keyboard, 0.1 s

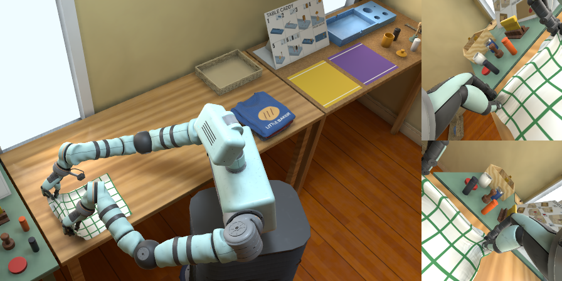R -516 1429 1007, -5 100 -4, -82 -6 -57, 0, tips 12 31 105, 17 43 105, 3 41 106. L -412 1431 864, -4 100 -2, 84 5 54, 1, tips 13 -30 105, 18 -42 106, 4 -43 106. Base. Camera 1491, 4 73 68, 100 -6 0

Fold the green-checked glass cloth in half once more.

R> d3 r2 w2 j1 L> d2 r2 w1 k1 j1 x1
